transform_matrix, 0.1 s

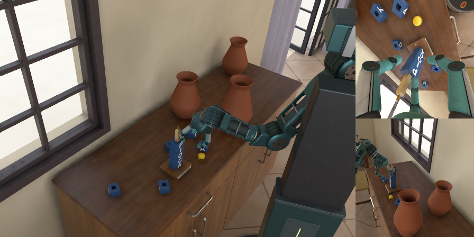R 29 466 186, 13 33 -94, -98 -10 -17, 65, tips 0 -41 153, 35 20 152, -36 21 153. Base. Camera -996 283 1094, 77 19 -61, 27 -96 5
matrix: 0.146 -0.981 0.127 0.029 -0.939 -0.097 0.330 0.466 -0.311 -0.168 -0.935 0.186; gripper: 0.065; thumb: 0.000 -0.041 0.153; index: 0.035 0.020 0.152; middle: -0.036 0.021 0.153
base: 0.000 0.000 0.000

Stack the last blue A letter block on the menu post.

matrix: 0.104 -0.990 0.096 0.073 -0.964 -0.077 0.254 0.447 -0.244 -0.119 -0.962 0.169; thumb: 0.000 -0.041 0.152
